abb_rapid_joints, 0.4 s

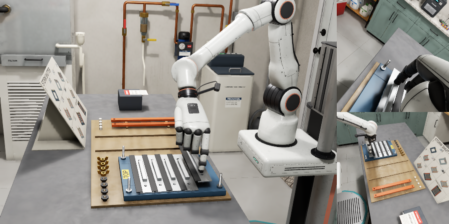R joints -15 8 117 28 63 -119, 468 249 80, -1 -1 -100, 0 100 -1, 82, tips 22 -4 177, 21 135 178, 9 64 89, -15 61 80, -31 60 72. Torso joints 475. Base. Camera 795 1361 645, -19 -92 -34, -98 18 5
MoveAbsJ [-15.3,8.4,117.1,28.2,63.1,-119.4], vmax, fine, tool0;
g_MoveTo 82.3;
Set_thumb [21.6,-3.7,176.8];
Set_index [21.0,135.5,178.3];
Set_middle [9.1,64.4,89.3];
Set_ring [-14.5,60.6,80.0];
Set_little [-31.3,59.5,72.5];
Set_torso [475.0];
Set_base [0.0,0.0,0.0];

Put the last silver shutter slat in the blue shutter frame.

MoveAbsJ [-16.0,8.3,118.3,30.5,61.5,-120.2], vmax, fine, tool0;
g_MoveTo 67.3;
Set_thumb [22.0,18.4,178.7];
Set_index [22.5,114.7,180.9];
Set_middle [9.1,64.5,89.3];
Set_ring [-14.7,60.2,80.0];
Set_little [-30.7,59.5,72.6];
